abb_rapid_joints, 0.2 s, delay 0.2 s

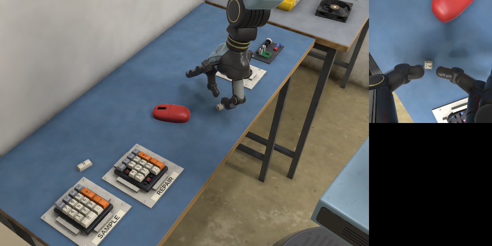R joints -11 20 -12 130 30 29 -10, 566 53 34, 9 17 -98, 96 -28 4, 20, tips 0 -23 158, 30 122 159, 0 20 161, -30 124 157. Torso joints 432. Base. Camera 83 747 780, 47 -53 -71, -74 -67 1
MoveAbsJ [-11.1,19.8,-11.8,129.6,29.7,28.8,-9.9], vmax, fine, tool0;
g_MoveTo 19.9;
Set_thumb [0.0,-23.1,157.9];
Set_index [30.3,122.4,159.1];
Set_middle [0.0,20.0,160.5];
Set_ring [-30.3,124.2,157.4];
Set_torso [432.5];
Set_base [0.0,0.0,0.0];

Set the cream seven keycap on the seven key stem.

MoveAbsJ [-11.9,20.4,-12.3,129.4,28.6,28.6,-8.6], vmax, fine, tool0;
g_MoveTo 19.8;
Set_thumb [0.0,-23.4,158.2];
Set_index [30.3,125.6,155.9];
Set_middle [0.0,19.4,160.6];
Set_ring [-30.3,123.6,157.9];
